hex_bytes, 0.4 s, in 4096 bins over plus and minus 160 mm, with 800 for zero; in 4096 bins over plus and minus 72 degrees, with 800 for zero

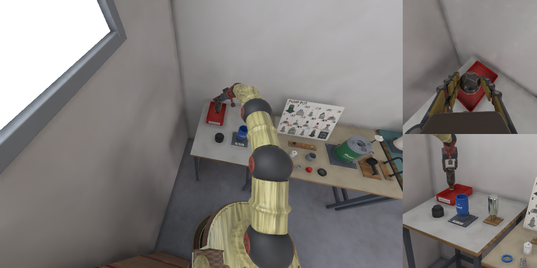R 139 885 906, -31 80 52, 86 0 51, 55. Camera 1903, 0 84 55, 100 0 0

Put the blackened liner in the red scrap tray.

81D7E689A80B8017EBAD3
